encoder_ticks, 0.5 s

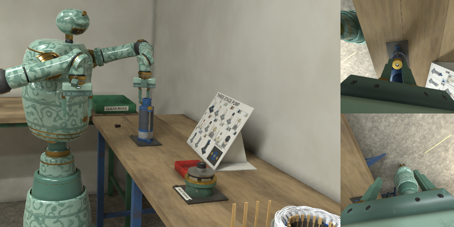R joints 138 101 -115 131 146 -136 143, 294 -431 1067, 0 -1 -100, -86 -50 0, 86. L joints 114 23 -104 104 -105 95 -31, 439 67 1046, 0 0 -100, 98 18 0, 25. Torso joints 342. Base. Camera 926 -1899 1412, -17 96 -20, 98 18 5
3617,3195,742,3539,3708,500,3679,86,3341,2313,861,3230,855,3127,1699,25,342,0,0,2048

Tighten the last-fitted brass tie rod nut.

3617,3195,743,3540,3708,499,3680,86,3375,2307,823,3233,897,3085,987,0,342,0,0,2048
